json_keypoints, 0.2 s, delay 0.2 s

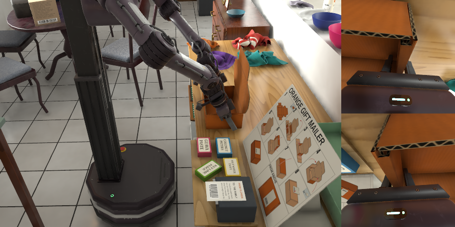R 523 -242 761, 48 -9 -87, 4 100 -7, 30. L 521 -7 762, 49 -1 -87, 0 100 -1, 30. Base. Camera 313 -1296 1560, -4 82 -57, 100 2 -4
{"right": {"points": [465.4, -231.3, 866.1, 521.9, -266.3, 763.2, 524.1, -216.8, 759.5]}, "left": {"points": [462.4, -6.3, 866.6, 520.8, 17.5, 761.5, 520.7, -32.3, 762.0]}, "base": [0.0, 0.0, 0.000]}

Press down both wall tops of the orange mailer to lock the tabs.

{"right": {"points": [461.1, -227.3, 851.7, 519.9, -263.7, 750.5, 522.6, -214.3, 746.5]}, "left": {"points": [460.6, -10.2, 853.0, 520.1, 21.1, 750.5, 521.4, -28.6, 748.2]}, "base": [0.0, -0.1, 0.000]}
